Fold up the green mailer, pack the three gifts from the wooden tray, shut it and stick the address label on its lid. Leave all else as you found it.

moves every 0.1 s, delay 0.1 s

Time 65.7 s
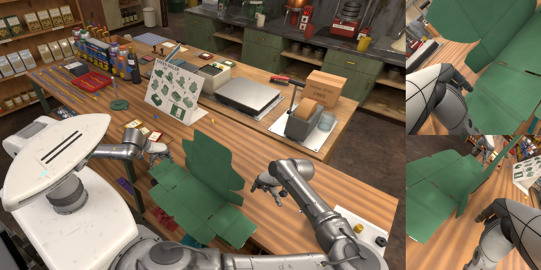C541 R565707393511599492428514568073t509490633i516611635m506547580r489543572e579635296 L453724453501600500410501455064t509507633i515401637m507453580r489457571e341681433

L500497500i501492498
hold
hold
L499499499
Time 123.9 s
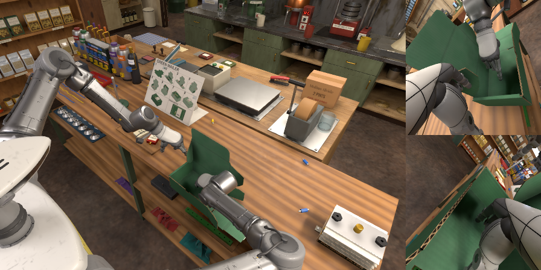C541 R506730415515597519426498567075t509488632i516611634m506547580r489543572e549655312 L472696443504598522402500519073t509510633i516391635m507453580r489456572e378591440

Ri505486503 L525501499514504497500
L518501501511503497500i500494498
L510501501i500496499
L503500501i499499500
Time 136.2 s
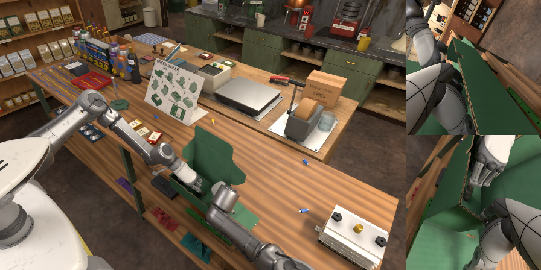C541 R525728403536592514457503590068t509490633i517602636m506547580r489543572e554657297 L492730425529591529426502567076t509512632i516386634m507453580r489456572e392634445

R500500496498501503500t501506501i500497500
R500500489497503507500t501509500i500495499 Li507517505
R500499482496505510500t502510500i500494499
R501499476495507513500t502510500i500493497
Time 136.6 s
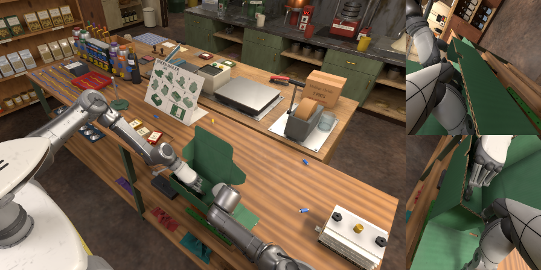C541 R525728400530595510459503591058t510498634i516598636m506547580r489543572e554656296 L492730425528591529425502567076t509512632i516387634m507453580r489456572e392634445

R505499476495509514500t502510498i500492494
R510500478495510512500t502510494i500491490
R514499481496512510500t503510491i500495494
R516498484498513508500t502507493i500496495e503493484
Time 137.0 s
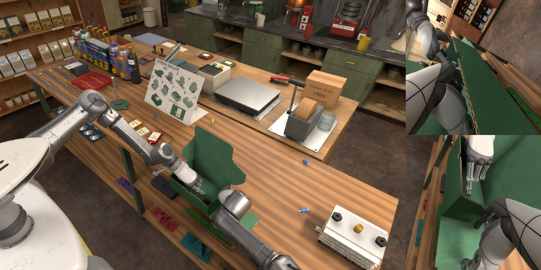C541 R528728389511599500474503596036t513514628i516585627m506547580r489543572e557651285 L492730425528591529425502567076t509512632i517388634m507453580r489456572e392634445

R515496483500514507500t501504495i500497497
R513493479501515506500t501502497
R509491475503516504500t500503502i501496500r500500499
R505490472505517503500t499498503i500500499
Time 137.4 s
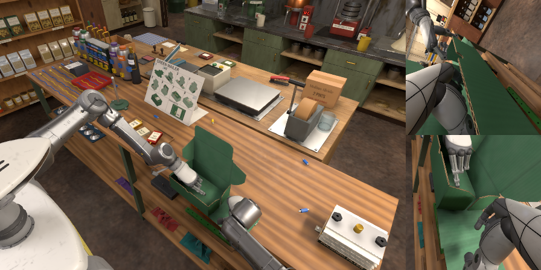C541 R533725380502600500495500600030t514518624i517582624m506547580r489543572e558651273 L492730425528591529425502567076t509512632i516388634m507453580r489456572e392634445

R503493474506517502500t500501499 Li507516504
R503496480507516501500
R503499485508516500500i500501500
R504501488508516500500t500500499
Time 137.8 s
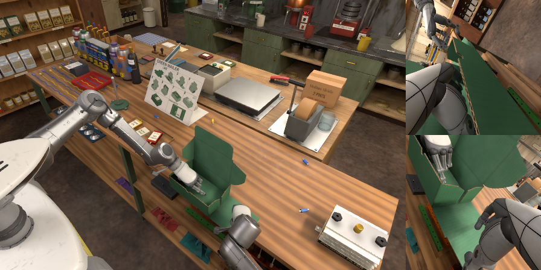C541 R534723372501600509516491598030t514519623i517582623m506547580r489543571e556655261 L492730425529591528426503567076t509512632i516387634m507453580r489456572e392634445

R504502489509516500500
R503502490509516499500
R503502490509516499500 Li507517505
R504502491509516500500e485524485
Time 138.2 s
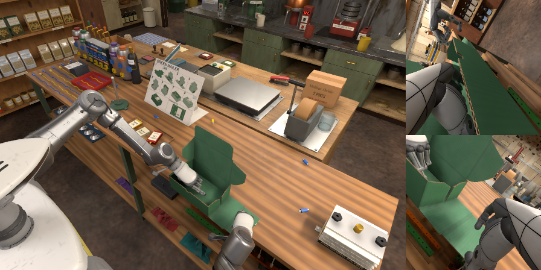C541 R536723367504598521539479590030t514519623i517583623m506547580r489543571e550666251 L492730425529591528426503567076t509512632i516387634m507453580r489456572e392634445

R504503491508515500500
R503503491508515499500
R502502493507514499500
R502501494506511499500
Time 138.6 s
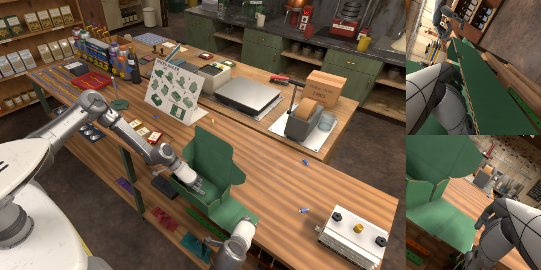C541 R538723363510595531558469576030t514519623i517583623m506547580r489543571e544675244 L492730425529591529426502567075t509512632i516388634m507453580r489456572e392634445

R501501497503506500500
R500501499501502500500
hold
hold
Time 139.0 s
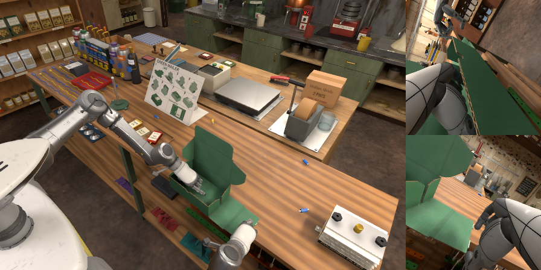C541 R539723362512593534563466570030t514519623i517583623m506547580r489543571e540680242 L492730425529591529426502567075t509512632i516388634m507453580r489456572e392634445

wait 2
Li506516504
hold
R499500501
hold
Li507513503
hold
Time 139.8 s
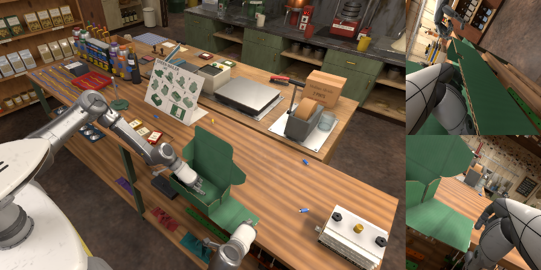C541 R539723362512593534563466570030t514519623i517583623m506547580r489543571e540680242 L492730424529591528426503567074t509512632i516390635m507453580r489456572e392634445

R499501501500501500500 Li507511503
R499508501502505498500 Li507510503
R498517501505508497500 Li507509502
R499525503507512495500e474537505 Li507508502
R501528506507514495500 Li507507502
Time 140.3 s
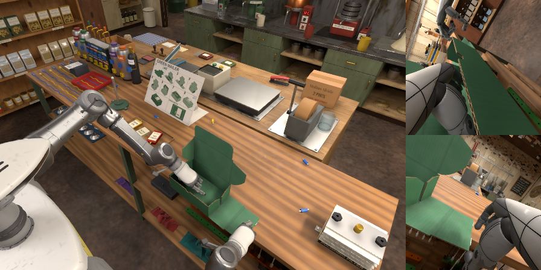C541 R539727362516592537566462565030t514519623i517583623m506547580r489543571e536686242 L492730424529591528426502567074t509512632i516390635m507453580r489456572e392634445

R509519514505509496500 Li507506502
R516504521
R514480518501500500500e512493516 Li507505501
R505461512501500502500e517486510 Li507504501
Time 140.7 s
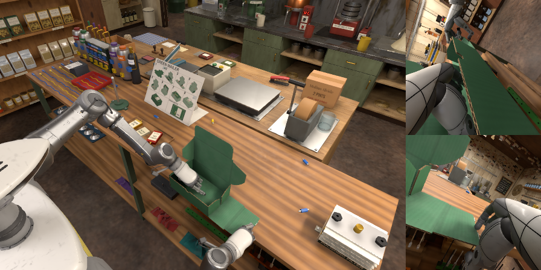C541 R544733369526588541572454553030t514519623i517583623m506547580r489543571e531696249 L492730424529591529426502567074t509511632i516389635m507453580r489456572e392634445

R496452510502500502500e516486511
R490452512502500503500e514490517 Li507503501
R486454516501500504500e513493525 Li507502501
R483457520500500504500t500501499e511496533
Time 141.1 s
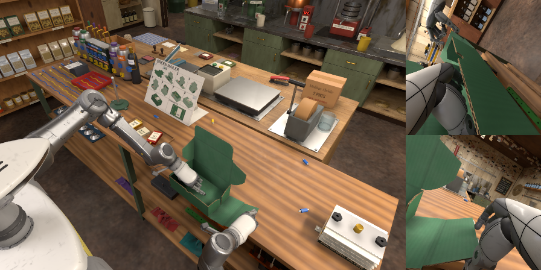C541 R542716373523587543573455551031t514518623i517583623m506547580r489543571e535692253 L492730425528591529426502567074t509511632i516389634m507453580r489456572e392634445

R478464526501498503500e508499537 Li507501500
R474474531503494502500e504501536
R472492531504489498500t500501500e499505524 Li507500500
R474508529505485495500e495507512 Li507500500
